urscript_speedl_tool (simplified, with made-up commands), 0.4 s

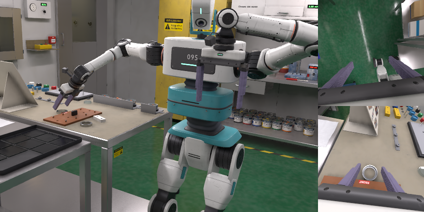R -514 468 1702, -52 77 35, 51 -5 86, 74. L 205 241 1013, 0 100 0, -85 0 53, 128. Base. Camera 512, 1 25 97, 100 -5 0

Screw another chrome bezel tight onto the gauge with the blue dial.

right: speedl(in_tool([-0.008, 0.001, 0.001, 0.00, 0.10, 0.15]), a=5)
right: rq_move(108)
left: speedl(in_tool([0.000, 0.000, 0.000, 0.00, 0.00, 0.00]), a=5)
left: rq_move(0)
set_base([0.000, 0.000, 0.000])
